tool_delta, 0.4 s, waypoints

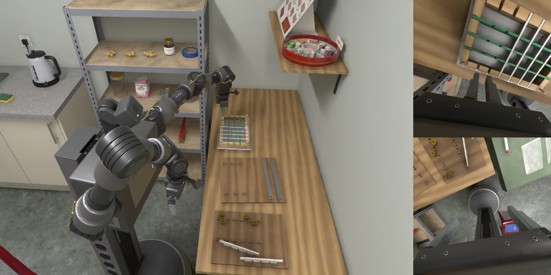R -112 936 712, 0 100 0, -25 0 -97, 110. L 96 1158 1566, 0 100 0, 5 0 -100, 15. Base. Camera 1268, -1 66 75, 100 1 0

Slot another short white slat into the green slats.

R501501500500500500500 L528639501500503506500 B500500500
